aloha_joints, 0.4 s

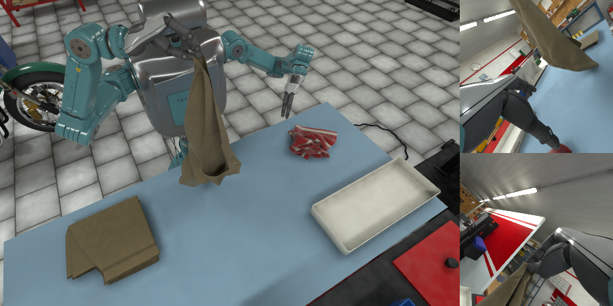R joints 109 33 -35 93 89 -58 12, 491 -69 654, 44 69 -57, 30 48 82, 0, tips 13 36 124, 21 47 124, 8 49 126. L joints 8 50 33 130 92 -83 -18, 401 315 233, 24 -24 -94, -66 67 -34, 96, tips 15 12 123, 21 -106 124, 4 -106 125. Torso joints 271. Base. Camera 964 -230 956, -53 26 -81, 47 88 -2
[0.141, 0.876, 0.571, 2.269, 1.608, -1.441, -0.309, 1.00, 0.015, 0.012, 0.123, 0.021, -0.106, 0.124, 0.004, -0.106, 0.125, 1.905, 0.578, -0.619, 1.630, 1.553, -1.008, 0.208, 0.00, 0.013, 0.036, 0.124, 0.021, 0.047, 0.124, 0.008, 0.049, 0.126, 0.271, 0.000, 0.000, 0.000]

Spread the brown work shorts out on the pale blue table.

[0.140, 0.876, 0.571, 2.269, 1.609, -1.442, -0.310, 1.00, 0.015, 0.012, 0.123, 0.021, -0.106, 0.124, 0.004, -0.106, 0.125, 1.864, 0.497, -0.508, 1.464, 1.833, -1.101, -0.089, 0.00, 0.019, 0.066, 0.111, 0.019, 0.030, 0.115, 0.005, 0.038, 0.119, 0.271, 0.000, 0.000, 0.000]
